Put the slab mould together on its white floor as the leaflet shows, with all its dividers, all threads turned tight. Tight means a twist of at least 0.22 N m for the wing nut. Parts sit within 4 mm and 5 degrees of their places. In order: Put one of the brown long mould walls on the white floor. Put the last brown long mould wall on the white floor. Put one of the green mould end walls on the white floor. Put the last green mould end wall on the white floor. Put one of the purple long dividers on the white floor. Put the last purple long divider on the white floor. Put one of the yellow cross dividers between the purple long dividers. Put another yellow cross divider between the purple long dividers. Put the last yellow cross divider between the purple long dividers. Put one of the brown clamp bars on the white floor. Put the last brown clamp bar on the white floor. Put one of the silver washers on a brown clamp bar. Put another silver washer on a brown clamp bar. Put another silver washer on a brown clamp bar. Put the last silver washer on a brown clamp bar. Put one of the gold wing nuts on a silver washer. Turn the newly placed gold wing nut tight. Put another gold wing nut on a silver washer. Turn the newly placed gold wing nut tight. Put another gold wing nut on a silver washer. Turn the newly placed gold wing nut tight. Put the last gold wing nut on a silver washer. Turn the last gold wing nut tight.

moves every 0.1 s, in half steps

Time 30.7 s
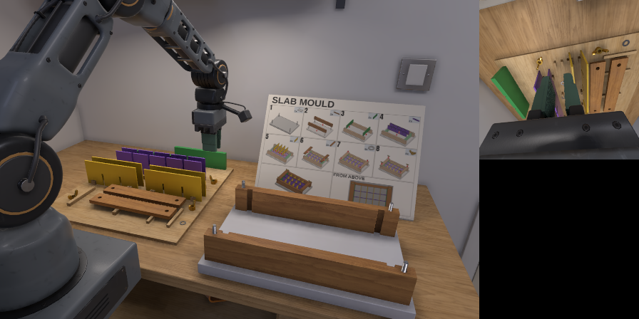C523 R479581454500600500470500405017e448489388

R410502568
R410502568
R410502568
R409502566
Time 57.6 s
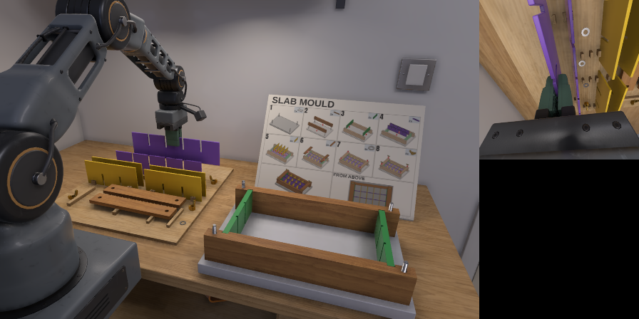C523 R453587478500600501470501404004e436502404

R591456461
R590460456
R589466446
R586472440
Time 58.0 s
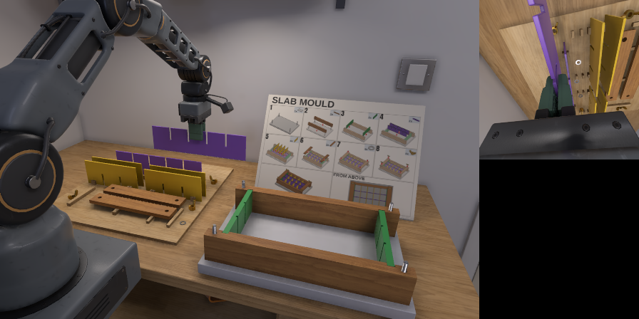C523 R472579468500600501471501404004e444496397

R584478432
R579486426
R575492421
R573494420
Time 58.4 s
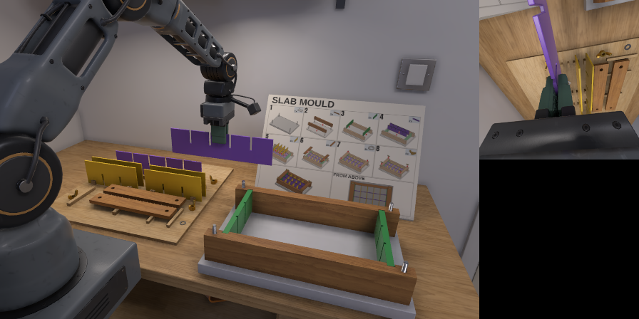C523 R489577453500600501471501404004e450490388

R572496419
R571496417
R571496417
R571496417
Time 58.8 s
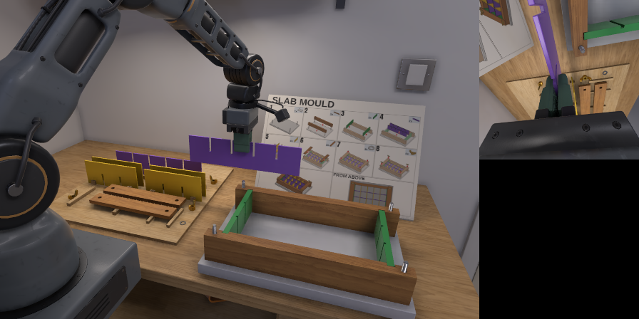C523 R502576437500600501471501404004e455486380

R571498417
R572496419
R572496419
R572496419
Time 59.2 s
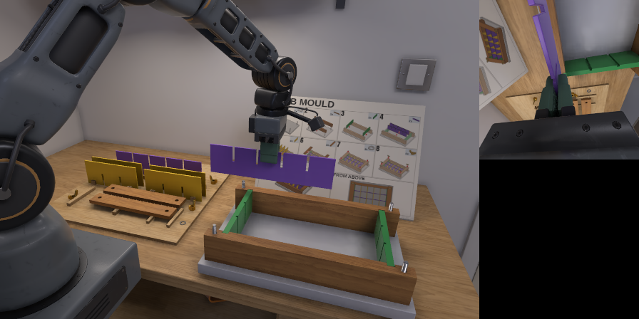C523 R519576418500600501470501404004e461485372

R572496419
R570498420
R566500421499502501500
R562504428
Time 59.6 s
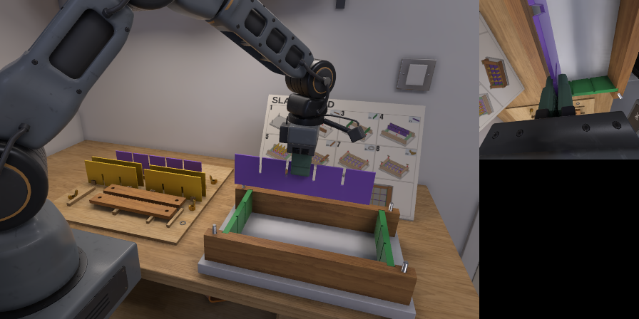C523 R532575403499600501470501405004e467487366

R541522452
R518538478499500499500
R504532496
hold
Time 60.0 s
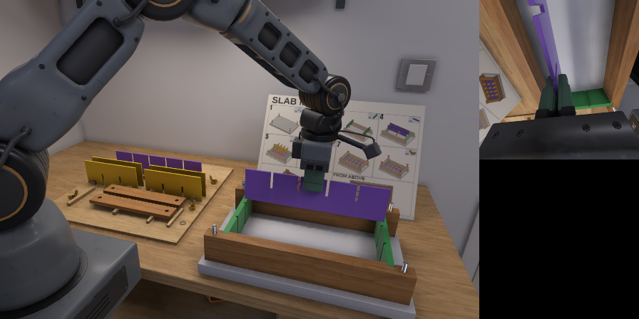C523 R538581396500600500470500405004e472490364

hold
hold
hold
R499508501
R499516501
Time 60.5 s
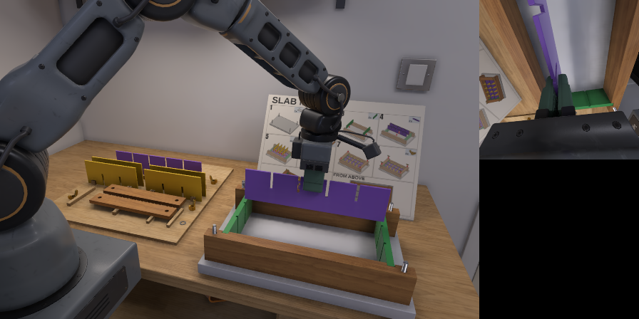C523 R538581397500600500470500405004e472490365

R499520501
R500520500
R499530499
R500542500
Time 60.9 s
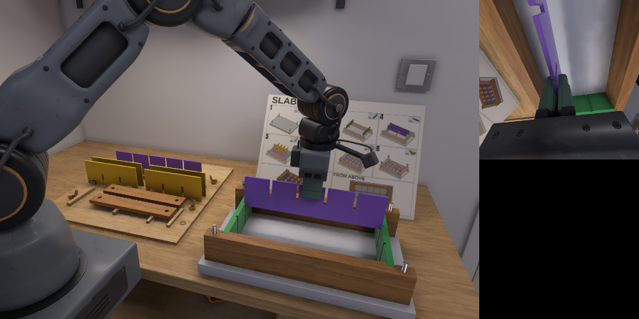C523 R538587397500600500470500405004e474492365

R500550500
R500550500
R500542500
R500528500
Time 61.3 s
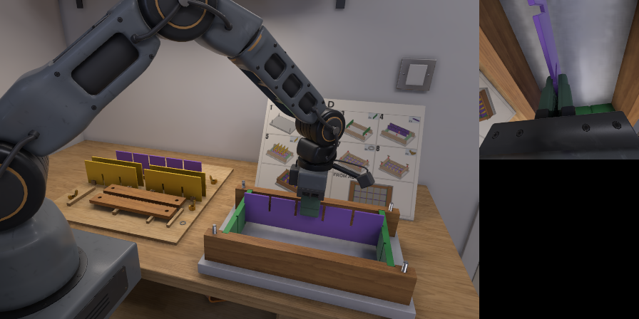C523 R538597397499600500470500405004e477496367

R500512500
R499504499
hold
R500500500
R500500500500500500513
hold
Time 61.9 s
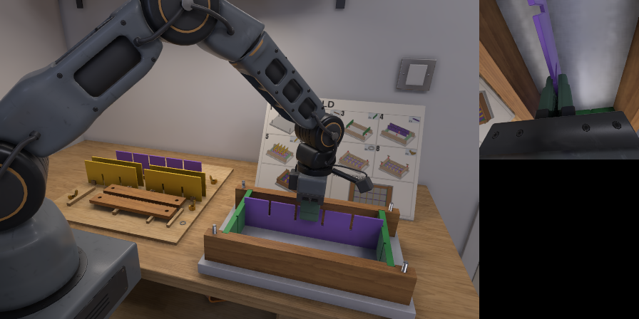C523 R538599397500600500470500405004e478497367

hold
hold
hold
hold
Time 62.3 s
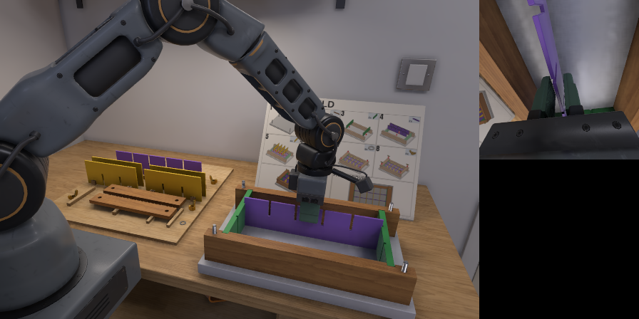C523 R538599397500600500470500405017e478497367

R500496500
R500474500
R497450503
R482434513
